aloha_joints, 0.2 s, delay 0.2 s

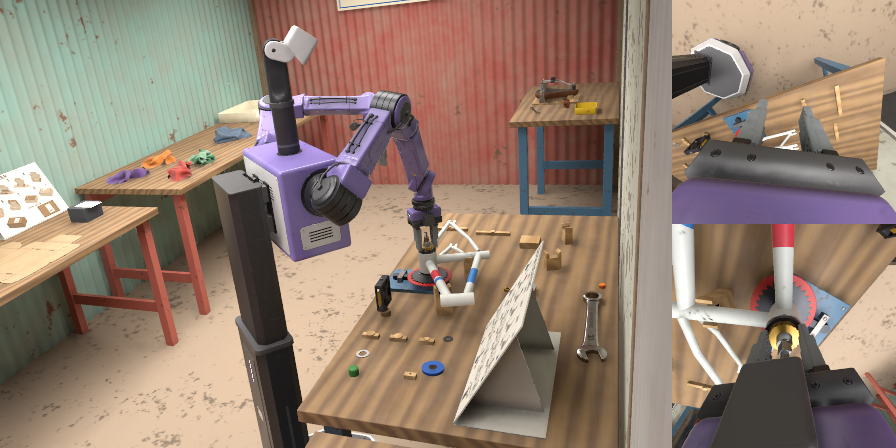R joints 132 -17 27 98 -6 -39 154, 443 -4 137, 0 0 -100, -99 17 0, 40. L joints 145 63 38 106 -38 -102 -15, 473 352 317, 0 0 -100, 98 22 0, 46. Torso joints 827. Base. Camera -464 -1597 933, 34 87 -35, 91 -40 -13
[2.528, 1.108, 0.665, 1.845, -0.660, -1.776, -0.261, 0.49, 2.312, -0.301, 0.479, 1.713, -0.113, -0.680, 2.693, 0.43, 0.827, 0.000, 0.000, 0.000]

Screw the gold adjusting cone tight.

[2.526, 1.106, 0.666, 1.842, -0.660, -1.774, -0.262, 0.49, 2.316, -0.318, 0.471, 1.705, -0.093, -0.687, 2.728, 0.32, 0.827, 0.000, 0.000, 0.000]
